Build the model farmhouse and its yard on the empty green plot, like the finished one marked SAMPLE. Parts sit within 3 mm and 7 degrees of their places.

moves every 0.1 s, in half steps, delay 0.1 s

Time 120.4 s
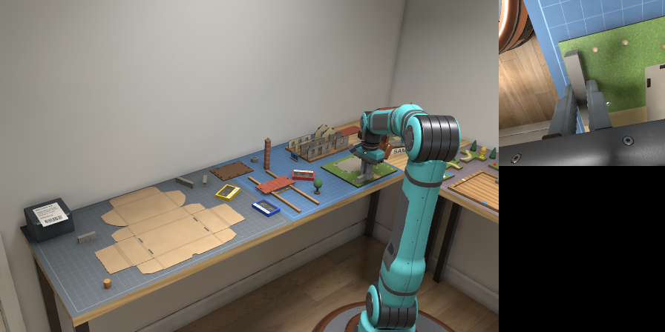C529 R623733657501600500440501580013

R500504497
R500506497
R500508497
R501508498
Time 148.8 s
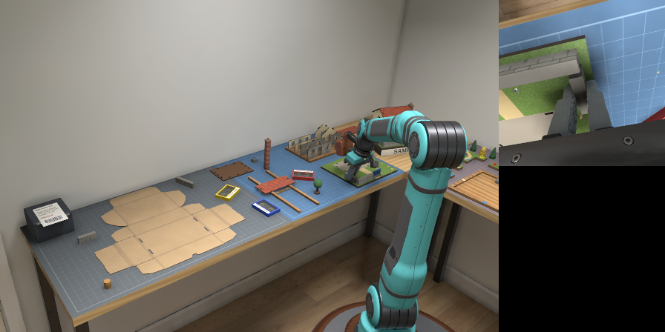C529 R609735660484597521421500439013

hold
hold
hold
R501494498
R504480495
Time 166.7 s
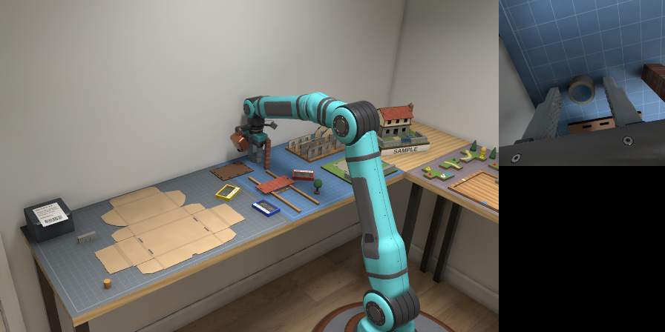C529 R514737698500600500561500420050

hold
hold
R501498498502500501471
hold
hold
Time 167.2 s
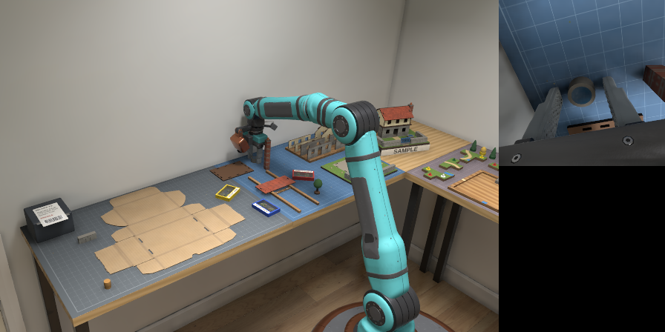C529 R514738698500600500561500420031

hold
R501494498
R501476498
R501452498500500500490
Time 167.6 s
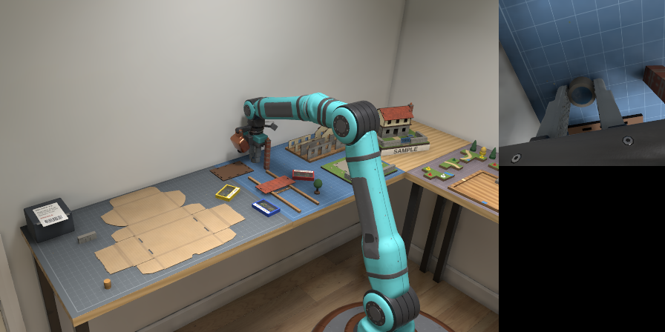C529 R514737698500600500561500420029

R501418498
R507396498
R532394494500502500500
R563408490500504500500
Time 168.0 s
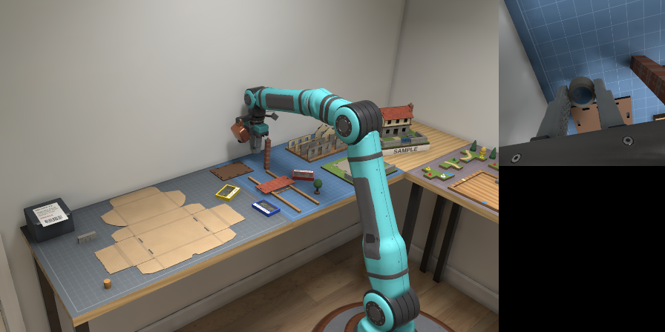C529 R516722698500600500560500420029

R602432487500510500500
R634456485500512500500
R651476483500516500500
R657490480498518499500
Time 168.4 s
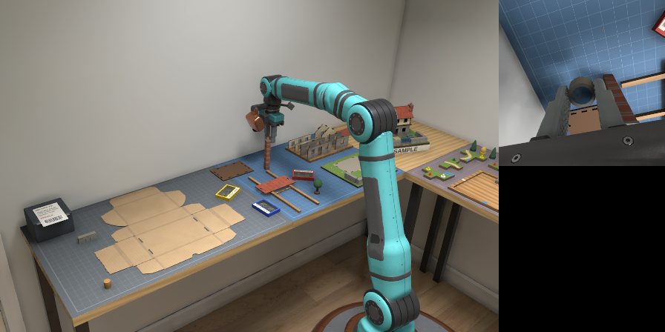C529 R536712696499600500555501416029

R657500479499520497500
R658506480499522497500
R659510481501522498500
R658510480500524500500
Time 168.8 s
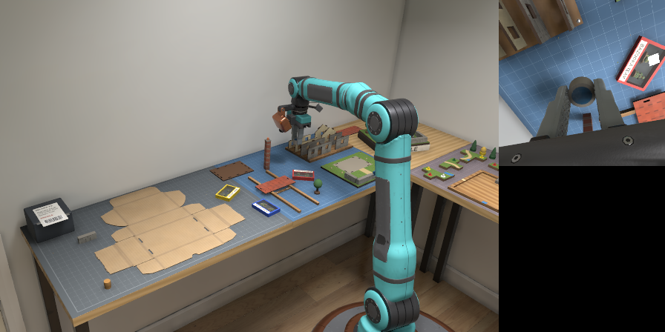C529 R564713693500600500544500410029

R659510480501524498500
R658510481501524498500
R659510480501522498500
R658512481501522498500
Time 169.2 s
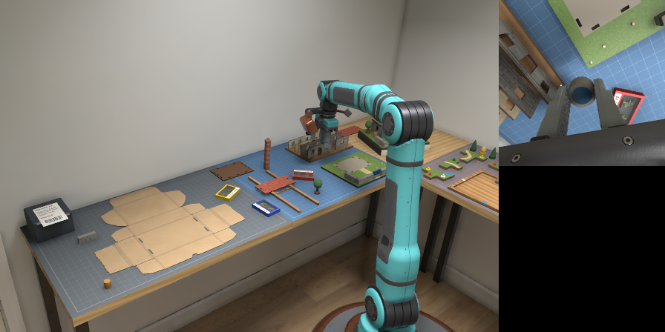C529 R591715689499600500531500405029

R658512480501520498500
R658514481499520498500
R656520480500518498500
R652530481500516498500
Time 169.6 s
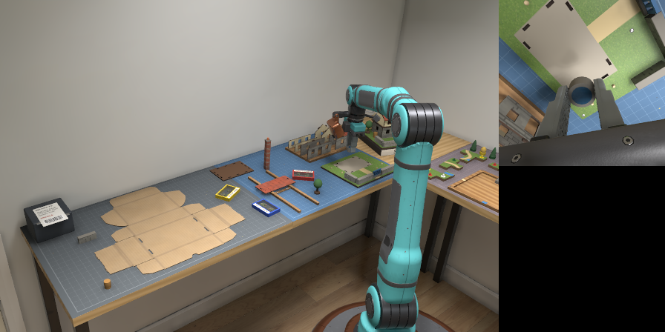C529 R619718686499600500519500402029

R638546483500512498500
R616562486500510498500
R576568492
R539562495
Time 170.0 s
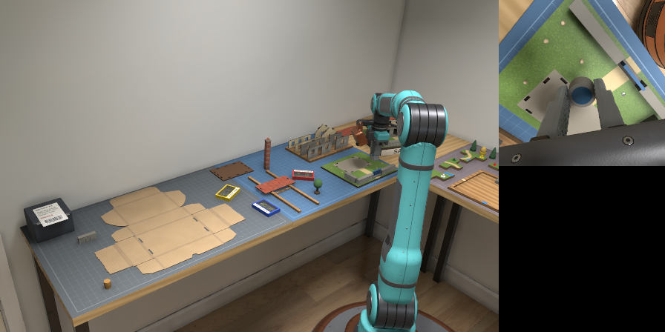C529 R639728684499600500513500401029

R512540498
hold
R500502498500500500500
hold
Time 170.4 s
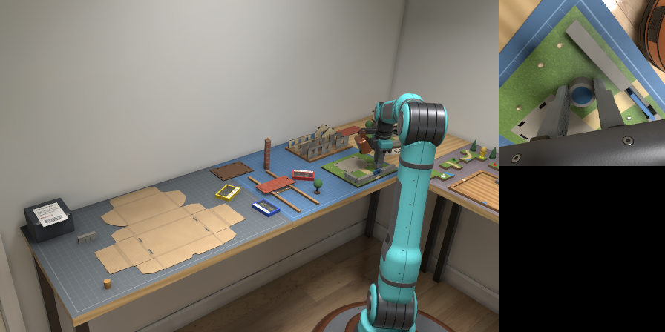C529 R641733684500600500513500401029

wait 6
R498498498
R498500498
R500502498
R500504498
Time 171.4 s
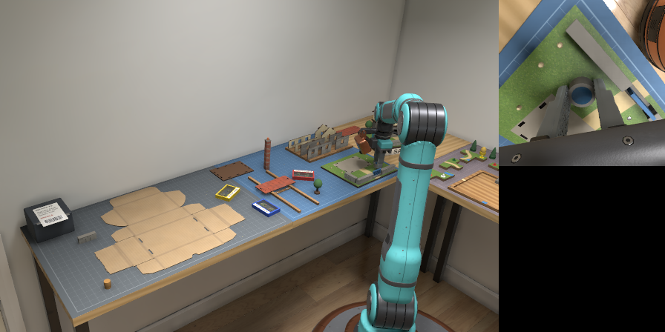C529 R641734684500600500513500401029

R500506498
R499506496
R499506496
R501506496
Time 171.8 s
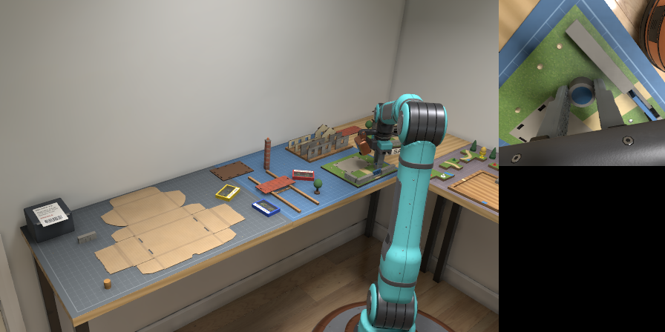C529 R641735684500600500513500401029

R500504498
hold
hold
R500502498500500500512
hold
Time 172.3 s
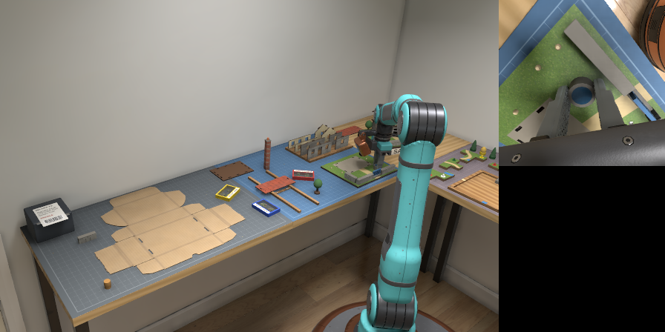C529 R641736684500600500513500401029

hold
hold
R498486498
R498466498
